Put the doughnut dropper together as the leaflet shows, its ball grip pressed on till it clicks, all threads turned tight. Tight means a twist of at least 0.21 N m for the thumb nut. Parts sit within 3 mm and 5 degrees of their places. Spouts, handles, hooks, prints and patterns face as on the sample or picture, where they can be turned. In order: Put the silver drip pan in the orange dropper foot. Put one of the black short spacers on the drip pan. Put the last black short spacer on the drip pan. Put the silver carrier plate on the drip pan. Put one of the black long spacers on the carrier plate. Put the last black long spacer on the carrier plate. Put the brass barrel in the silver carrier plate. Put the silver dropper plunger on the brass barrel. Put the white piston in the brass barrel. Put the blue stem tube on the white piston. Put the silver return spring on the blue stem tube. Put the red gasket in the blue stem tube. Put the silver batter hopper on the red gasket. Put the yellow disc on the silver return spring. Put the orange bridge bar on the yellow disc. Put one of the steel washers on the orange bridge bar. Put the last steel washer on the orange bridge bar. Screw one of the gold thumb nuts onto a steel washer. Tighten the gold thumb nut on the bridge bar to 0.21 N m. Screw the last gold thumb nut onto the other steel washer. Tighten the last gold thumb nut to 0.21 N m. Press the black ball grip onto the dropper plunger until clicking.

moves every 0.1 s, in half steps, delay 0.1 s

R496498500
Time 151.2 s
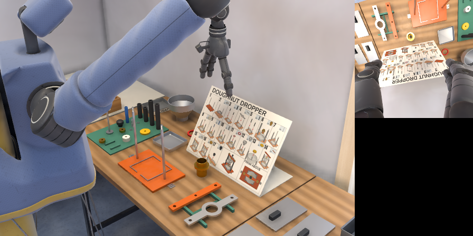C528 R533662623500600501461499592152t500408677i515590678m485590678e514555516

R496496502
R496488502e504494500
R496478502e504484500
R496468500e504474500
R496462500e504468500
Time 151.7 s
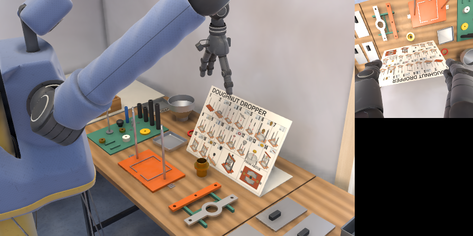C528 R533660623500600501461499592152t500408677i515590678m485590678e514553516

R498454502e502460500
R498446502e500456500
R496446502e500456498
R496448500e502458498
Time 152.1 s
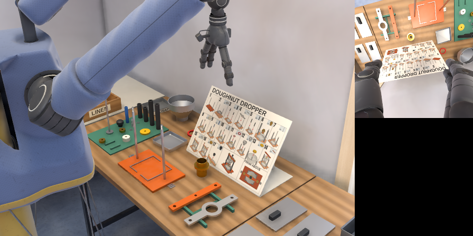C528 R533651623500600501461499592152t500408677i515590678m485590678e514544516

R496452500e504460500
R496452502e502460500
R496456502e502462500
R496458502e504464500
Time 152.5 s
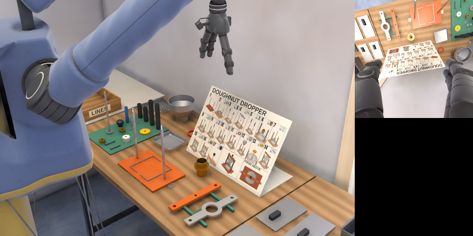C528 R533640623500600501461499592152t500408677i515590678m485590678e514535516

R496456500e504462500
R498454500e502460500
R496456502e504462500
R496458502e506464500
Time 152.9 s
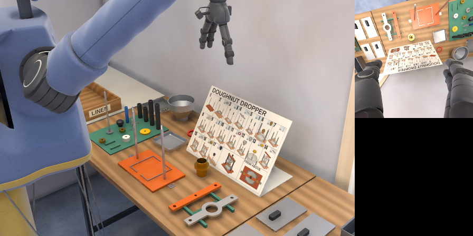C528 R533631623500600501461499592152t500408677i515590678m485590678e514526516

R496456502e504462500
R496454502e502460500
R496454500e502460500
R496454500e504460498
